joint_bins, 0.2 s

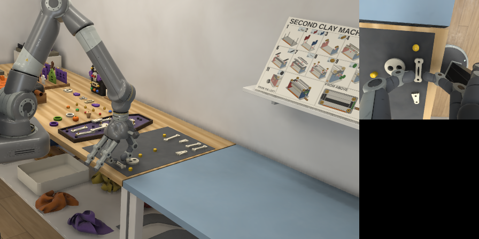R joints -26 24 -60 132 20 47 98, 397 -179 20, 0 0 -100, -98 -22 0, 16, tips 0 -21 158, 30 125 157, 0 19 160, -30 124 157. Torso joints 646. Base. Camera -275 -1666 786, 50 80 -34, 86 -51 7

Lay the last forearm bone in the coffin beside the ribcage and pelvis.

133 131 133 129 135 124 124 28 128 128 128 128 128 128 128 128 128 128 128 128 128 128 128 128
